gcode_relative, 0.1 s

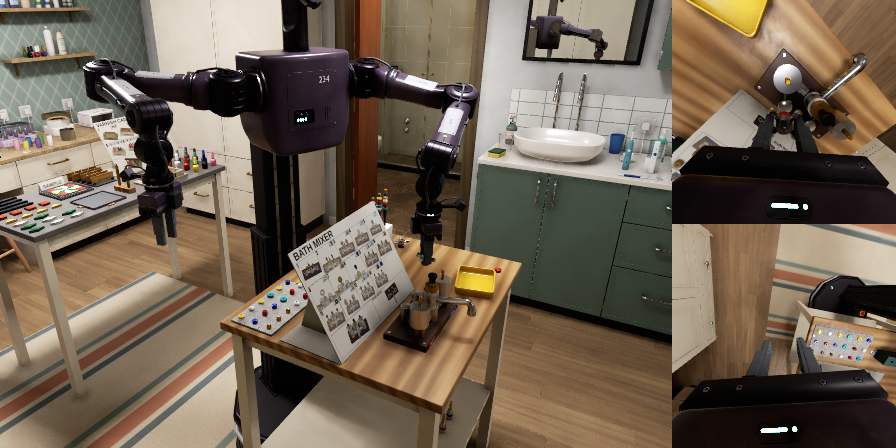R 205 -470 310, 0 0 -100, -64 77 0, 36. L 459 142 175, 0 0 -100, 86 -51 0, 29. Base. Camera 1337 -781 814, -75 53 -40, 58 81 -1

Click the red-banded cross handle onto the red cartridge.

T2 G91 G1 X16.1 Y-18.0 Z7.6 A0.1 B0.1 C1.6 S20.7
